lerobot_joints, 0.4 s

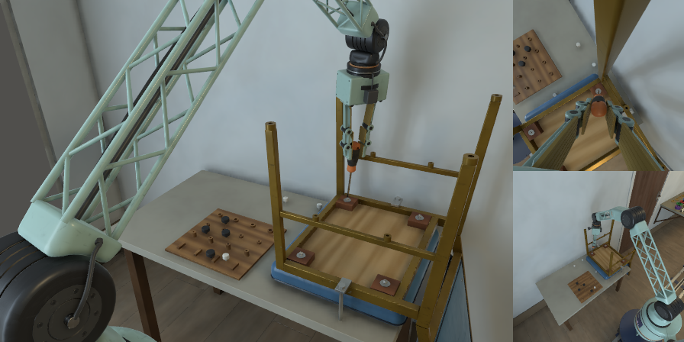R joints 54 46 78 5 53 -60, 604 -733 290, 9 0 -100, 6 -100 0, 32. Torso joints 46. Base. Camera -447 -189 803, 87 -20 -44, -25 -97 -6
{"j1.pos": 53.5, "j2.pos": 45.9, "j3.pos": 78.2, "j4.pos": 5.5, "j5.pos": 53.0, "j6.pos": -60.3, "grip.pos": 18, "t1.pos": 45.6, "forward.pos": 0.0, "left.pos": 0.0, "turn_left.pos": 0.0}

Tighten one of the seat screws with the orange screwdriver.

{"j1.pos": 53.7, "j2.pos": 45.7, "j3.pos": 78.8, "j4.pos": 5.9, "j5.pos": 51.6, "j6.pos": -97.8, "grip.pos": 0, "t1.pos": 45.6, "forward.pos": 0.2, "left.pos": 0.0, "turn_left.pos": 0.0}
